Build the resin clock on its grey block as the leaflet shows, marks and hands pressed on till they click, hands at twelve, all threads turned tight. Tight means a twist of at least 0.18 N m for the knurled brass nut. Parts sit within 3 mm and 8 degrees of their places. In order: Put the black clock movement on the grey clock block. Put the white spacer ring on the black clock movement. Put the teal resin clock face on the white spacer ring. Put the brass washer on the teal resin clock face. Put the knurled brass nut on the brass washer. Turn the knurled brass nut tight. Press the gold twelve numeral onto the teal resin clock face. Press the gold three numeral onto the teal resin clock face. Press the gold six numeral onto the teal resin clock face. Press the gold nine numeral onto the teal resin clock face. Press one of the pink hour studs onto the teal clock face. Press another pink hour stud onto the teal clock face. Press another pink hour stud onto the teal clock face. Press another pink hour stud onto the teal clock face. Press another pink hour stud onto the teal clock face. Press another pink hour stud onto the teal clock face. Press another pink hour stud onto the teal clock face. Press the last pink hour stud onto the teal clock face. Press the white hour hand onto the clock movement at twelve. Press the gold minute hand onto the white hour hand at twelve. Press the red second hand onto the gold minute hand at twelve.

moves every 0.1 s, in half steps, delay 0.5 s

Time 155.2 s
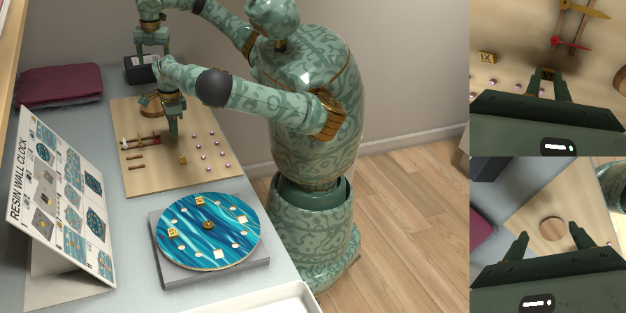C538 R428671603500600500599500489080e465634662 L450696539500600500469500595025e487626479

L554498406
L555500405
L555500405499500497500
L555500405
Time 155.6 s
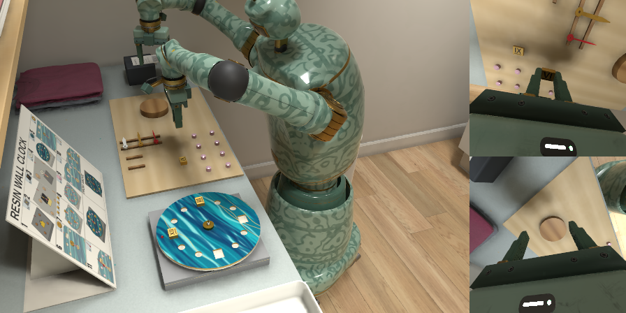C538 R428671603500600500599500489080e465634662 L458682525499600500469499595025e498615465

L556502403
L555502405
L555500405499500497500
L555500405
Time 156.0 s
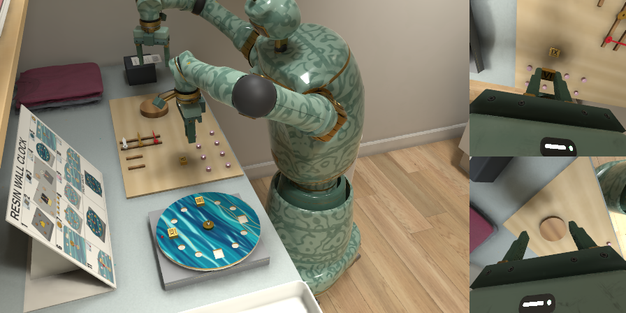C538 R428671603500600500599500489080e465634662 L467682507499600500469499595025e508615450

L554502406e588558447
L554500406e589566454
L553502404500502500500e591566467
L553502404e587568476
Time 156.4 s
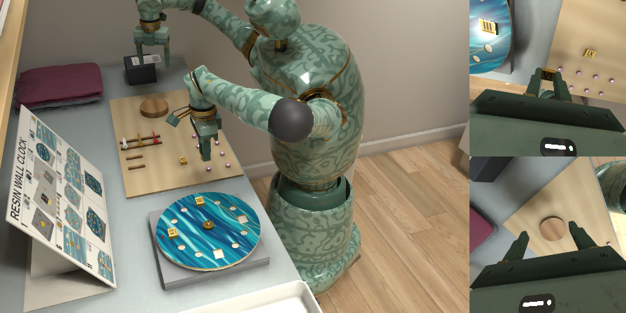C538 R428671603500600500599500489080e465634662 L480682483499600500469499595025e531622430

L552504405
L551512407
L542526427
L526540459
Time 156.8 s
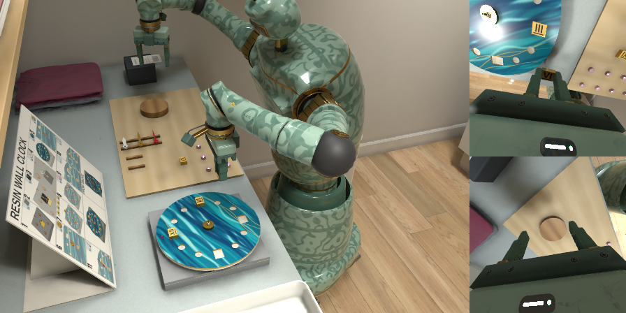C538 R428671603500600500599500489080e465634662 L491682462499600501469499595025e552636420

L512536484
L503516495
hold
L502500501
